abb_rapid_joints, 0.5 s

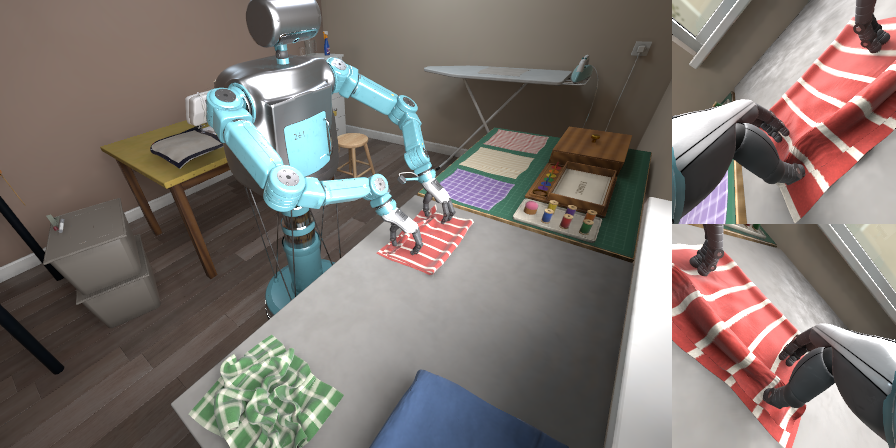R joints 66 14 -93 82 24 -65 80, 528 -16 796, 0 0 -100, 100 9 0, 50, tips 15 14 124, 21 80 125, 4 79 125. L joints 58 40 -80 93 26 -55 64, 537 189 796, 0 0 -100, -100 9 0, 50, tips 15 -14 124, 21 -79 125, 4 -79 125. Torso joints 324. Base. Camera 899 -736 1461, -55 60 -58, 77 64 -7
T_ROB_R: MoveAbsJ [66.4,14.1,-93.4,81.6,24.1,-65.0,80.2], vmax, fine, tool0;
T_ROB_R: g_MoveTo 50.4;
T_ROB_R: Set_thumb [14.8,14.0,124.3];
T_ROB_R: Set_index [21.1,79.6,125.5];
T_ROB_R: Set_middle [3.9,79.4,125.3];
T_ROB_L: MoveAbsJ [57.7,40.4,-80.2,93.2,25.6,-54.6,63.8], vmax, fine, tool0;
T_ROB_L: g_MoveTo 50.3;
T_ROB_L: Set_thumb [15.0,-14.0,124.3];
T_ROB_L: Set_index [21.1,-79.3,125.3];
T_ROB_L: Set_middle [4.0,-79.2,125.0];
Set_torso [323.5];
Set_base [0.0,0.0,0.0];

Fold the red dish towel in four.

T_ROB_R: MoveAbsJ [65.9,14.3,-93.6,82.4,23.3,-65.4,80.9], vmax, fine, tool0;
T_ROB_R: g_MoveTo 63.5;
T_ROB_R: Set_thumb [15.7,6.6,125.1];
T_ROB_R: Set_index [21.1,85.1,125.5];
T_ROB_R: Set_middle [5.0,87.4,125.2];
T_ROB_L: MoveAbsJ [57.0,41.0,-80.2,94.1,25.1,-54.7,64.3], vmax, fine, tool0;
T_ROB_L: g_MoveTo 65.4;
T_ROB_L: Set_thumb [14.8,-6.3,124.1];
T_ROB_L: Set_index [21.1,-87.4,125.2];
T_ROB_L: Set_middle [4.0,-88.3,124.9];
